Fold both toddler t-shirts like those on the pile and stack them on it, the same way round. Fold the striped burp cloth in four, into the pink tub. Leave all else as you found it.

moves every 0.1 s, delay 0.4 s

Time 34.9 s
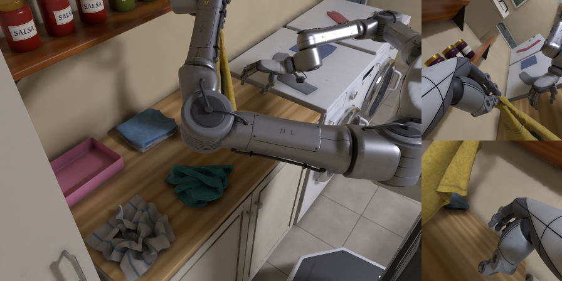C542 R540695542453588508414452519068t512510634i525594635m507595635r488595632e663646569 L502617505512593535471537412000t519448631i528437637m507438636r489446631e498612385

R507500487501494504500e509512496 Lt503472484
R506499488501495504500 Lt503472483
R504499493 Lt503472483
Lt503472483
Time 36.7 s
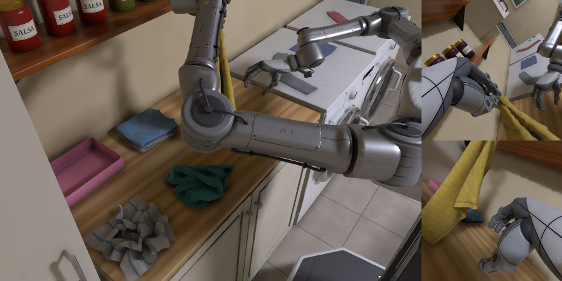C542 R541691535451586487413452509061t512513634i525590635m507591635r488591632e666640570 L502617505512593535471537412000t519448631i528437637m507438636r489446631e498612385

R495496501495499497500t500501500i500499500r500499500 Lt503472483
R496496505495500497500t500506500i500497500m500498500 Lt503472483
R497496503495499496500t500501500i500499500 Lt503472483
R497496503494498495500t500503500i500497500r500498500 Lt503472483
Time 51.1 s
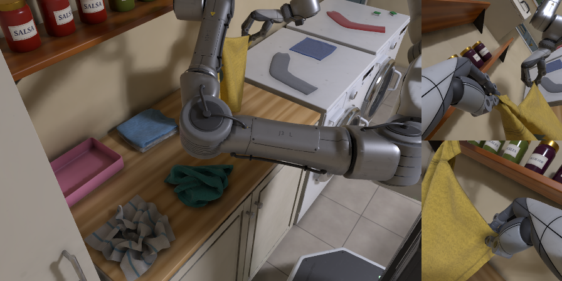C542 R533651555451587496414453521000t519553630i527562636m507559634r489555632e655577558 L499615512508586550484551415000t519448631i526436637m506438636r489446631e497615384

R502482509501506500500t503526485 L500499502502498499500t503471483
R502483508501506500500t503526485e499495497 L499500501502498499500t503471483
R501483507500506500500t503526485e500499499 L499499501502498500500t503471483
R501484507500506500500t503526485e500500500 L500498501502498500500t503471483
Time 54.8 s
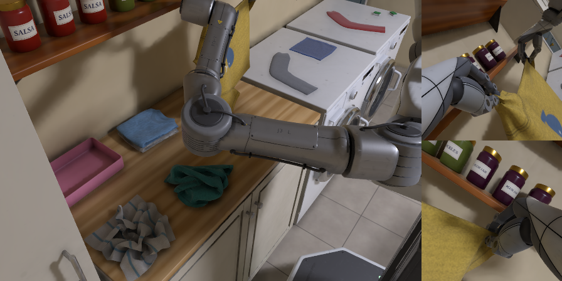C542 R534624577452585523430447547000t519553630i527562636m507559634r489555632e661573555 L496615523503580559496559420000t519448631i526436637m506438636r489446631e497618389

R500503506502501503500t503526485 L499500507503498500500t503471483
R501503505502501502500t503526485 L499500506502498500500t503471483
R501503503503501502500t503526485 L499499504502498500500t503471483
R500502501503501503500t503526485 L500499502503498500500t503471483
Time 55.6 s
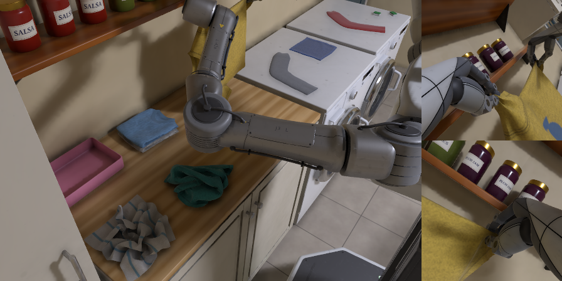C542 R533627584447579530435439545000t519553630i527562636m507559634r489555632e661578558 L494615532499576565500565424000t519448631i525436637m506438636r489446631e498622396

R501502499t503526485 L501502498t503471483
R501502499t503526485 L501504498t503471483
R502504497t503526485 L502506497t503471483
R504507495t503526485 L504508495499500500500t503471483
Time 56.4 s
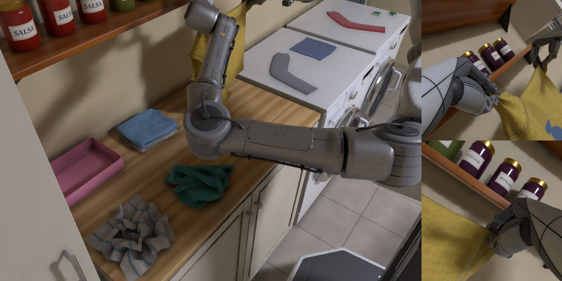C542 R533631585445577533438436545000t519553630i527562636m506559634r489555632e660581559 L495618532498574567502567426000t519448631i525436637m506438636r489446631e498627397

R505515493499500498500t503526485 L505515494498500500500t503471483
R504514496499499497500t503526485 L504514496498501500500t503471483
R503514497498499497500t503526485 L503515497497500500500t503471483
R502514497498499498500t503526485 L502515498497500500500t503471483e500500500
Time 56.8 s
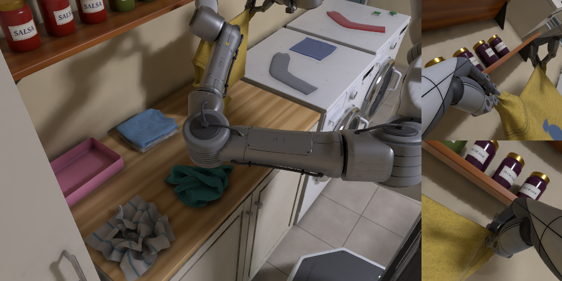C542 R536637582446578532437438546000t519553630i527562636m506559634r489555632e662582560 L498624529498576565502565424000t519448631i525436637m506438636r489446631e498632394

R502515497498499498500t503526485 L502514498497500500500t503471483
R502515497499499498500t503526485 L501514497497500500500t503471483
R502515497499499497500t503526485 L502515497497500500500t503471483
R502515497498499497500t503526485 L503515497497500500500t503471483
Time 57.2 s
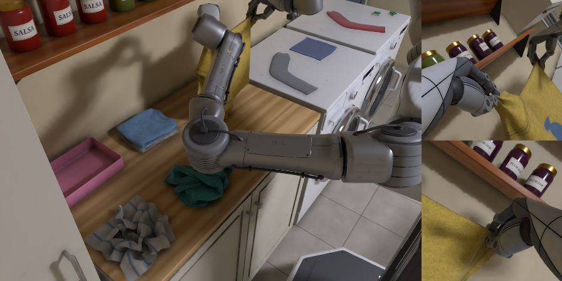C542 R538644581449581530434441547000t519553630i527562636m507559634r489555632e661584561 L499631528498578562502562422000t519448631i525436637m506438636r489446631e498635393

R503515496498499498500t503526485 L504515496497500500500t503471483
R505516495499499497500t503526485 L505515495497499500500t503471483
R506516494499499497500t503526485 L506515494497498500500t503471483
R507516492499499497500t503526485 L507515493t503471483
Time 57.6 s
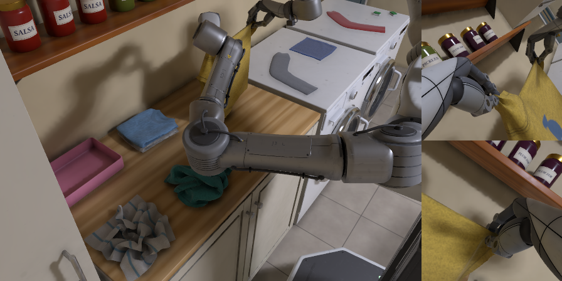C542 R538651580451583527431445546000t519553630i527562636m507559634r489555632e660585562 L500638528498581558502558419000t519448632i525435637m506439636r489446631e498636393

R509516491499499497500t503526485e496501501 L509515492498499500500t503471483
R511515491499499497500t503526485 L510516491497499500500t503471483
R512516489499499497500t503526485 L512516490497499500500t503471483
R513517488499499496500t503526485 L513516489497498499500t503471483
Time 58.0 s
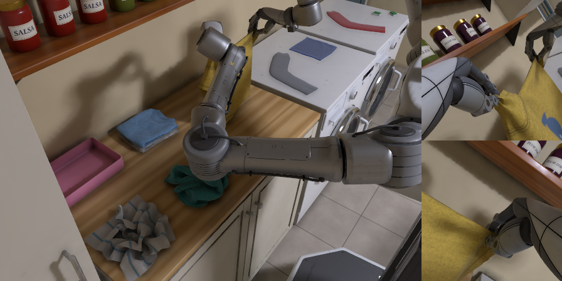C542 R541659579454586524428448547000t519553630i527562636m507559634r489555632e659587563 L502645526497584555503555416000t519448632i525435637m506439636r489446631e498639392

R514516487499499496500t503526485 L515516488497498499500t503471483
R515516487499499497500t503526485 L515516486497499500500t503471483
R516517485499499497500t503526485 L516516485497499500500t503471483
R517517484499499497500t503526485 L517516485497499500500t503471483
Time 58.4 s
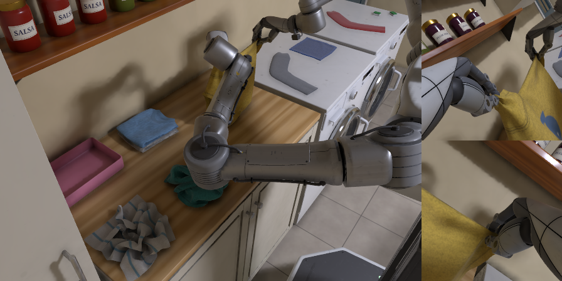C542 R545666575458588522425452546000t519553630i527562636m507559634r489555632e660589563 L506652523496586551505552414000t519448632i525435637m506439636r489446631e499644390

R518518484499499497500t503526485 L519517485497499500500t503471483
R519517484499499496500t503525485 L520517484496499500500t503471483
R520518482499499496500t503525485 L520516483497499499500t503471483
R520517482499499497500t503525485 L520516483497498499500t503471483
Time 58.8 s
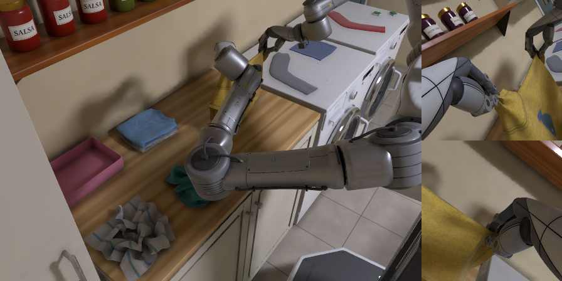C542 R552674569462590521422457546000t519553630i527562636m507559634r489555632e662591564 L513660517496588548507548412000t519448632i525436637m506439636r489446631e500650387

R513511487t503525485e503509502 L514511488498499500500t503471483
R505503494t503525485e502505502 Lt503471483
R501500498500500499500t503525485 L501500498t503471483
R500499499t503525485 Lt503471483
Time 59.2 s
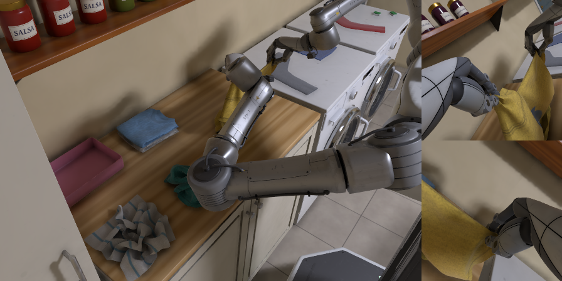C542 R561682563466592519420461545000t519553630i527562636m507559634r489555632e665594565 L521667511495590544509544411000t519448632i525435637m506439636r489446631e501657384

Rt503525485 Lt503471483
Rt503525485 Lt503471483
Rt503525485 Lt503471483
Rt503525485 Lt503471483
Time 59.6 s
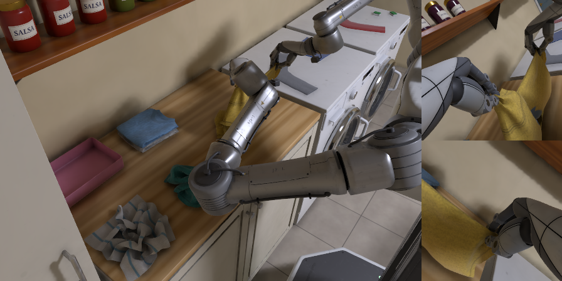C542 R563684561467593518419462545000t519553630i527562636m507559634r489555632e667596565 L524669509495590542510543410000t519448631i525435637m506439636r489446631e502659384

R500498498t503525485 Lt503471483
Rt503525485 Lt503471483
Rt503525485 Lt503471483
Rt503525485 Lt503471483
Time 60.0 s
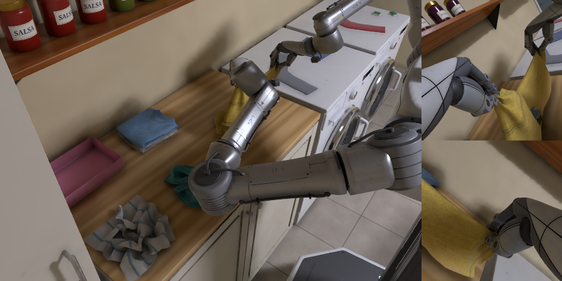C542 R563684561467593518419462545000t519553630i527562636m507559634r489555632e667596565 L524669509495590542509543410000t519448631i525435637m506439636r489446631e502659383

Rt503525485 Lt503471483
Rt503525485 Lt503471483
Rt503525485 Lt503471483
Rt503525485 Lt503471483
Rt503525485 Lt503471483
Rt503525485 Lt503471483
Rt503525485 Lt503470483
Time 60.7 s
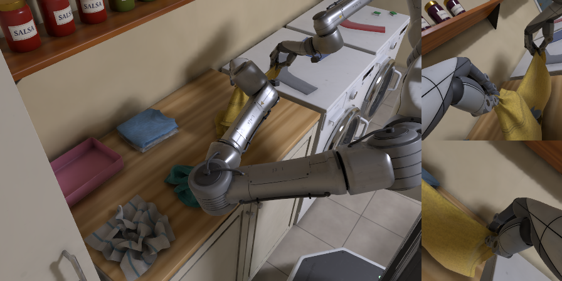C542 R563684560467593518419462545000t519553630i527562636m507559634r489555632e667596565 L524669509495590542509543410000t519448632i524435637m506439636r489446631e502659383

Rt503525485 Lt503470483
Rt503525485 Lt503470483
Rt503525485 Lt504470482
Rt503525485 Lt504469482
Rt503525485 Lt504469482
Rt503525485 Lt504469482
Rt503525485 Lt504469482
Rt503525485 Lt504469482
Rt503525485 Lt504469482
Rt503525485 Lt504469482
Rt503525485 Lt504469482
Rt503525485 Lt504469482
Rt503525485 Lt504469482
R502500498t503525485 L501501498t504469482
R505504495499499498500t503525485 L504505495498499500500t504469482
R508508492499498496500t503525485 L508508492497499500500t504469482
R509510491499498496500t503525485 L509509492497499499500t504469482e500501499
R509510490498498496500t503525485 L509509492497499499500t504469482
R509510491498498496500t503525485 L509509492497499500500t504469482
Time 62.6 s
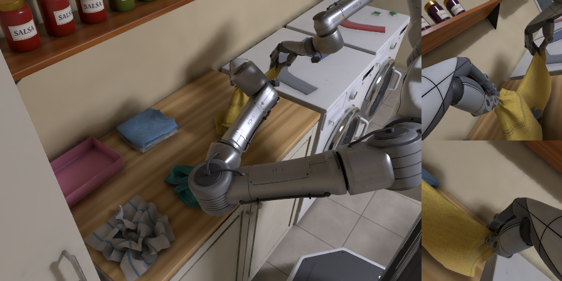C542 R563685560467593518419463545000t519553630i527562636m507559634r489555632e667596565 L524670509495591542510542410000t519449632i524436637m506440636r489446631e502659383

R509509491498498496500t503525485 L509510491497499500500t504469482
R509509491498498496500t503525485 L508510491496499499500t504469482
R509509491498498496500t503525485 L509509492496499499500t504469482
R509510491498498496500t503525485 L509509492497499500500t504469482
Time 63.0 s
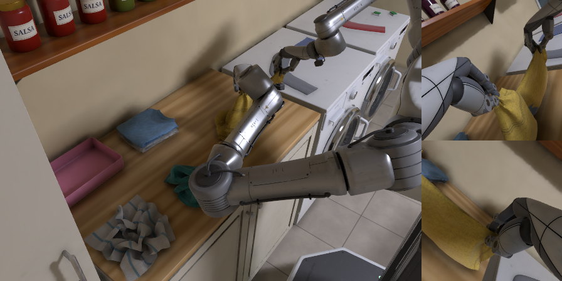C542 R567689557473595515415469543000t519553630i527562636m507559634r489555632e667596565 L528674506495593538511538408000t519449632i524436637m506440636r489446631e502660383

R509510491499498496500t503525485 L509509492497499500500t504469482
R509510491499498496500t503525485e499506502 L509509492497500499500t504469482
R509509491498498496500t503525485e500506502 L508509492497500499500t504469482
R509509491498498496500t503525485 L508510492496499500500t504469482
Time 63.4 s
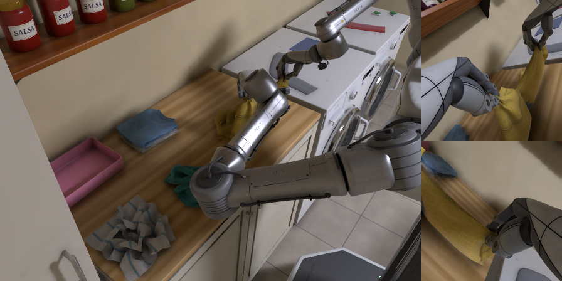C542 R571694553478597511412475541000t519553630i527562636m507559634r489555632e668597565 L531679502495594533513533406000t519449632i524436637m506440636r489446631e503662383

R509509491498498496500t503525485 L509510491496499500500t504469482
R509510491498498496500t503525485 L508510491497499500500t504469482
R509510491498498496500t503525486 L508509492497499499500t504469482
R509510491498498496500t503525486 L509509492497499499500t504469482
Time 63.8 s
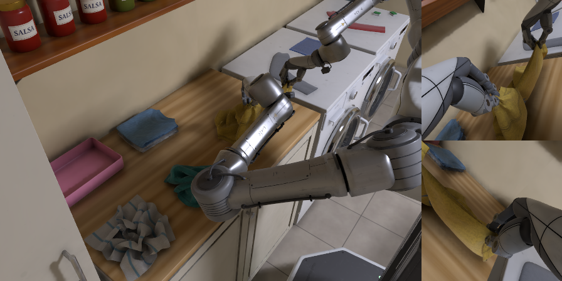C542 R575699550483598508410481539000t519553630i527562636m507559634r489555632e668599566 L535683499496596528514528405000t519449632i524436637m506440636r489446631e503664383

R509509491499498496500t503525486 L509510492497499500500t504469482
R509509491499498496500t503525485 L509510492496499500500t504469482
R509510491498498496500t503525485e498504502 L509509492496499499500t504469482
R509510491498499496500t503525485e499508502 L508509492497499499500t504469482
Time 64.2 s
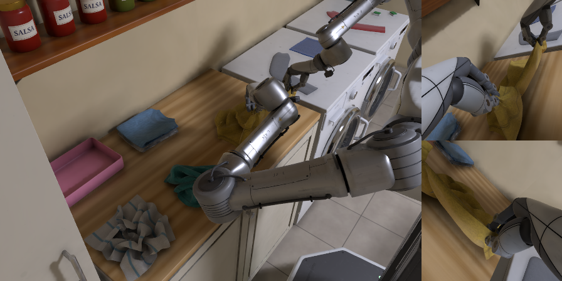C542 R579703547489599505408488537000t519553630i527562636m507559634r489555632e667599566 L538688496496597523516524404000t519449632i524436637m506440636r489446631e504666383

R509510491498498496500t502525486e497507502 L508510492497499500500t504469482
R509509491498498496500t502525486 L509510491497499500500t504469482
R508508492499498496500t502525486 L508508492497499500500t504469482
R504504495t502525486 L504504495t504469482
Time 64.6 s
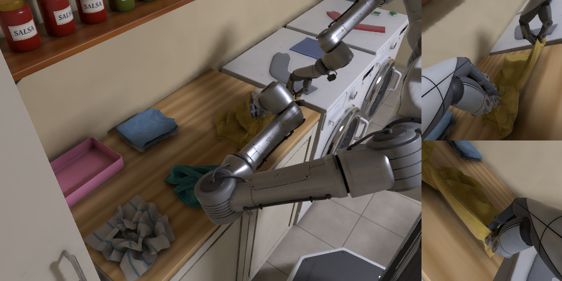C542 R583708543494600502406494534000t519553630i527562636m507559634r489555632e666601567 L542693493497598518518518403000t519449632i524436637m506440636r489446631e505668384

R501501498t502525485 Lt504469482
Rt502525485 Lt504469482
Rt502525485 Lt504469482
Rt502525486 Lt504469482i496527488
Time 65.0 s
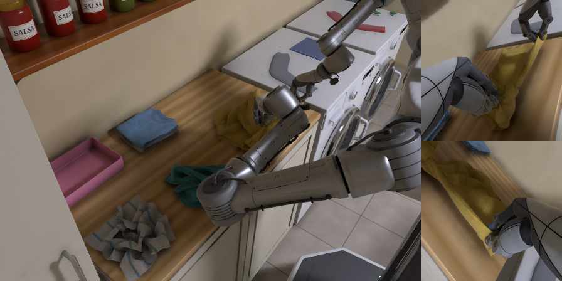C542 R587712540500600500405500532000t519554630i528562636m507559634r489555632e666603567 L545697490496599514519514403000t519449632i524436637m506440636r489446631e506670384

Rt502525486 Lt504469482
Rt502525485 Lt504469482
Rt502525485 Lt504469482r500501500
Rt502525485 Lt504469482
Rt502525485 Lt504469482
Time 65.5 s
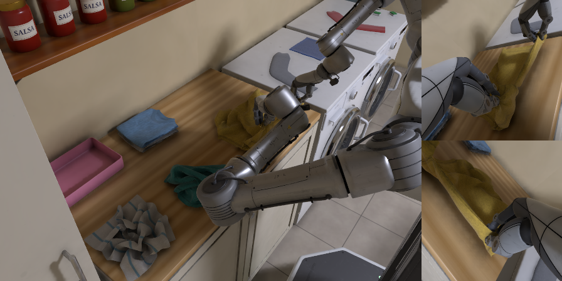C542 R587712540500600500405500532000t519554630i528562636m507559634r489555632e665603567 L545697490496599514519514403000t519449632i525436637m506440636r489446631e506670384

Rt502525485 Lt504469482
Rt502525486 Lt504469482
Rt502525486 Lt504469482
R499499499499501498500t502525485 L498500502499500499500t504469482
R497499501498502496500t502525485i493475489 L493500506496500498500t504469482
R495499503498502495500t502525485 L490500508495500497500t504469482
R495500504498502495500t503525485 L490500509495500497500t504469482e495485510
R495500504498502495500t503525485m499490495 L490500509495500498500t504469482
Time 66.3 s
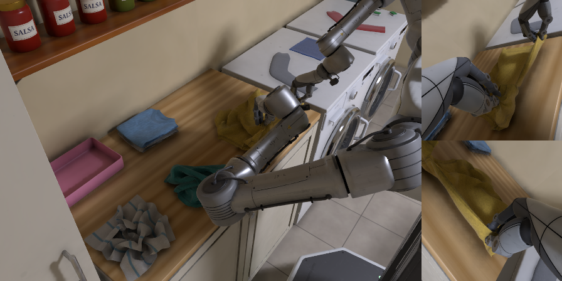C542 R587712540500600500405500532000t519554630i528562636m507560634r489555632e665603567 L545697490497599514519514403000t519449632i527438637m506440636r489447631e506670384

R496500504498503495500t503525485r500499500 L490501509495500498500t504469482
R495500503499503495500t503525485 L490501509496500498500t504469482
R495500503499502495500t503525485 L490501509496500498500t504469482
R495500504498502495500t503525485 L490502509495500497500t504469482
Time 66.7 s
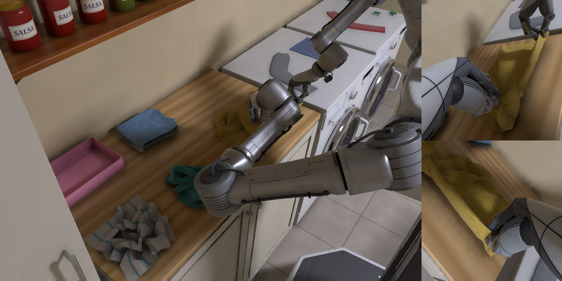C542 R585713542508600497407508535000t519554630i528562636m507559634r489555632e661601567 L541698494501600506519506402000t519449632i527438637m506440636r489447631e505666388

R495500504498502495500t503525485 L490503509495500497500t504469482
R495501504498503494500t503525485e488501500 L489503510496500497500t504469482
R495501504497503494500t503525485e490505501 L489504510497500497500t504469482
R495502504497503495500t503525485e490506501 L488505510497500496500t504469482
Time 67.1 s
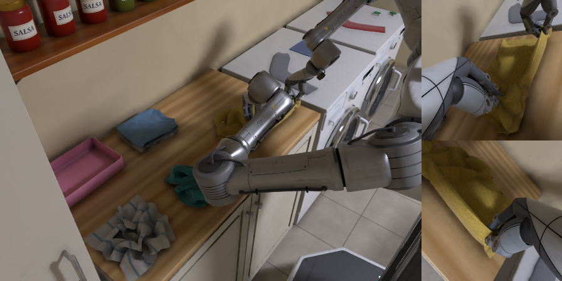C542 R583713544515599494409516538000t519554630i528562637m506559634r489554632e655599567 L537699498504600499519498402000t519449632i527438636m506440636r489447631e504661392

R494502504498503495500t503525485e491506502 L488506511497500496500t504469482
R494503504498503495500t503525485e490508502 L488509511497500496500t504469482
R494503504497503495500t503525485e491509502 L488510511497500496500t504469482
R495503504497503495500t503525485 L489511510497500496500t504469482
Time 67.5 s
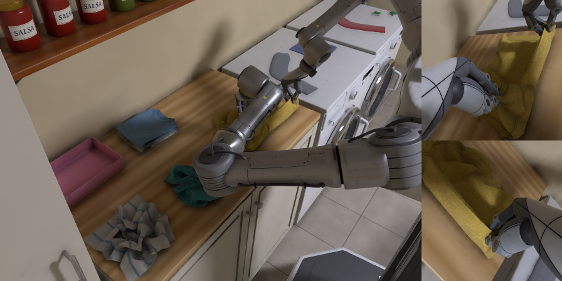C542 R581714546523597489412525541000t519554630i528562637m506559634r489554632e651599567 L532701503509599492519491402000t519449632i527438636m506440636r489447631e504659397

R495503504497503495500t503525485 L490511510497500496500t504469482
R495503504498504495500t503525485 L490511509497500496500t504469482
R495504504498504495500t503525485 L490511508497500496500t504469482
R496504503497503495500t503525485 L491512507497499497500t504469482
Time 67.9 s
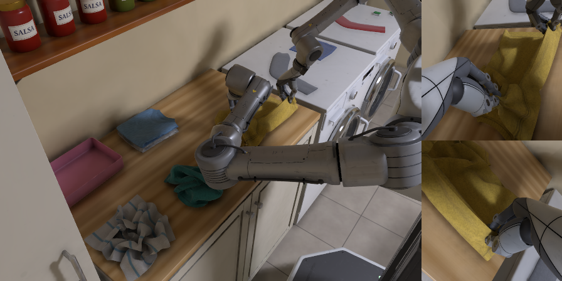C542 R579716548530594484417534544000t519554630i527562637m506559634r489554632e647602567 L527705508516598487518484403000t519449632i527438636m506440636r489447631e505658402

R496504503497503496500t503525485 L493512506497499497500t504469482
R496504503498503496500t503525485 L494512506498500497500t504469482
R497505502498503496500t503525485 L494511505498500497500t504469482
R497505502498503497500t503525485 L494512505497500497500t504469482
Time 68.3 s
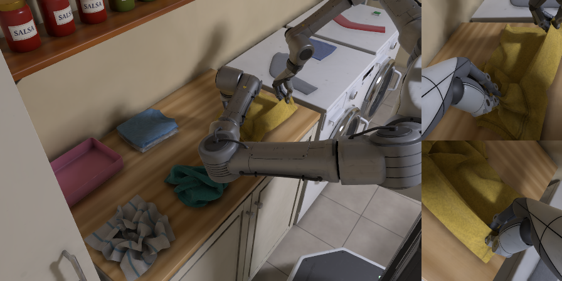C542 R577717550536591479422542546000t519554630i527562637m506559634r489554632e643604567 L523710512522596482516478404000t519449632i527438636m506440636r489447631e507658407

R497505502498503497500t503525485 L494513504497500497500t504469482
R497505502498503496500t503525485 L495513504498500497500t504469482
R498506502498503496500t503525485 L495513503498500497500t504469482
R499504501t503525485 L497509502498500498500t504469482
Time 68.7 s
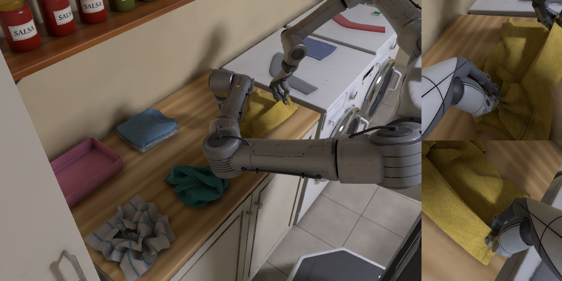C542 R575720552541587473427549548000t519554630i527562637m506559634r489554632e639607568 L520716515527594478515473405000t519449632i527438636m506440636r489447631e509659412

R499501499499500499500t503525485 Lt504469482
Rt503525485 L501499498t504469482
R501498498t503525485 Lt504469482
Rt503525485 Lt504469482
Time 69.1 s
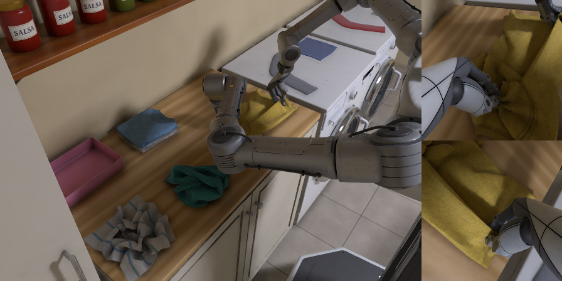C542 R574722553544584469432554549000t519554630i527562637m506559634r489554632e636610568 L518722517532591474514468406000t519449632i527438636m506440636r489447631e512661417

Rt503525485 Lt504469482
Rt502523487i493476489m500490496r500501500 Lt503471484i494524489m500512494r500499500
Rt500512494i495483493m500494498r500503500 Lt501483492i495516493m500508496r500497500
Rt498495502i496494498m501499500r500506500 Lt499501499i498507497m500502498r500493500
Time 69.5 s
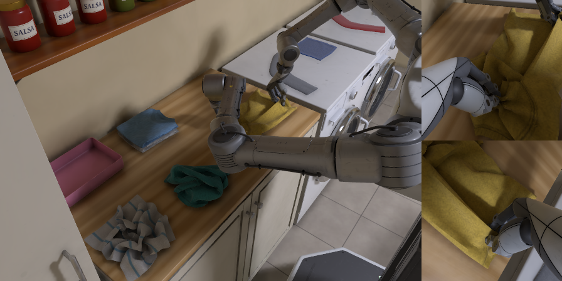C542 R574722553545584468432555549000t519554630i527562637m506559634r489554632e636611568 L518722517532591473514468406000t519449632i527438636m506440636r489447631e513661418

Rt497487504i496499499m501502501r500507500 Lt498510502i501502499m500499500r500492500
Rt497485504i497499499 Lt498511503i500502499
Rt498488503i498499499m500502500 Lt498510502m501499500
Rt499494501i499501500m500502500r500502500 Li500498500m501497500r500497500
R500498499t500498500i500503500m500503500r500503500 L500499499t500502500i500497500m500497500
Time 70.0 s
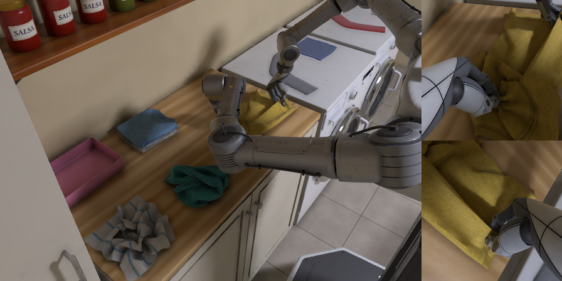C542 R574723553545584468432555549000t519552631i528562637m506559635r489557631e636611568 L518723517532591473514468406000t519450632i525437636m506440636r489444631e513661418

Rm500502500
hold
Rt500499500i500502500m500501500r500502500 Lt500501500i500498500m500498500r500498500
R500498499t500498500i500502500m500502500r500502500 Lt500502500i500498500r500497500
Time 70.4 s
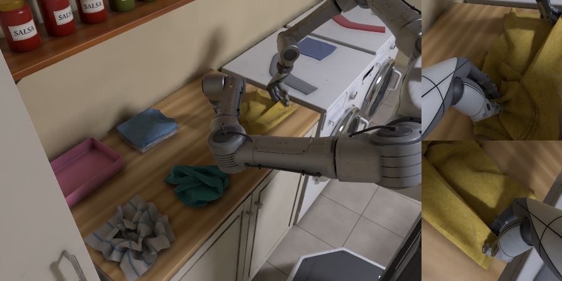C542 R574723553545584468432555549008t516537635i524561635m507562635r489562631e636611568 L518723517532591473514468406008t516463635i525439635m507438635r489438631e513661418

L500498499r500498500
R500497499t499497500i500504500m500504500r500504500 Lt499504500i500496500m500496500r500496500
R500497499t500499500i500502500m500502500r500502500 Lt500501500i500499500m500499500r500499500
R500497499t499496500i500504500m500504500r500504500 L500498499t499504500i500496500m500496500r500496500
R499497500t500499500i500501500m500501500r500501500 Lt500501500i500499500m500499500r500499500
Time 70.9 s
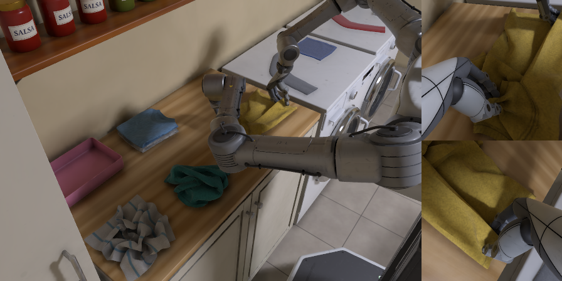C542 R574722553545584468432555549012t516536635i525565635m507565635r489566631e636611568 L518723517532591473514468406012t516464635i525435635m506435636r489435631e513661418

R498496500t499496500i500504500m500504500r500504500 L500497499t499504500i500496500m500496500r500496500
R498495501t500499500i500501500m500501500r500501500 L499495499t500501500i500499500m500499500r500499500
R497493502t499496500i500504500m500504500r500504500 L498493499t499504500i500496500m500496500r500496500
R496492502t500499500i500501500m500501500r500501500 L498492499t500501500i500499500m500499500r500499500
